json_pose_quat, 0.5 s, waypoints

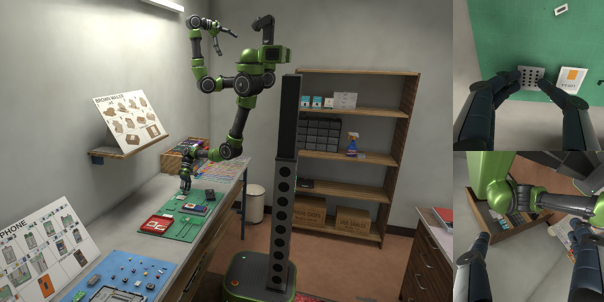R 306 -111 1761, -57 -42 -71, 50 51 -70, 126, tips 0 -75 146, 12 74 147, -12 74 147. L 499 120 885, 1 0 -100, 0 100 0, 26, tips 0 23 146, 12 -20 147, -12 -20 147. Base. Camera -202 1627 1694, 26 -91 -31, -96 -28 2
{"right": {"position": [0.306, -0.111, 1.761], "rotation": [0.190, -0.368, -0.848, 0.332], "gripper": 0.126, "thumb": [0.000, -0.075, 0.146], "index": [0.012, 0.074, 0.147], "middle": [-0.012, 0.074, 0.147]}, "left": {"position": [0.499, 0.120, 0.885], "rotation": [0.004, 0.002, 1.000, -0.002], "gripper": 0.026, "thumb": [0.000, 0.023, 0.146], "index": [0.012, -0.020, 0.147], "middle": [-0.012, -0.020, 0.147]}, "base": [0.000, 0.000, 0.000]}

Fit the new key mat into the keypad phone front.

{"right": {"position": [0.306, -0.111, 1.762], "rotation": [0.191, -0.370, -0.847, 0.331]}, "left": {"position": [0.499, 0.121, 0.893], "rotation": [-0.001, 0.003, 1.000, -0.001], "gripper": 0.011, "thumb": [0.000, 0.012, 0.142], "index": [0.012, -0.012, 0.145], "middle": [-0.012, -0.012, 0.144]}}
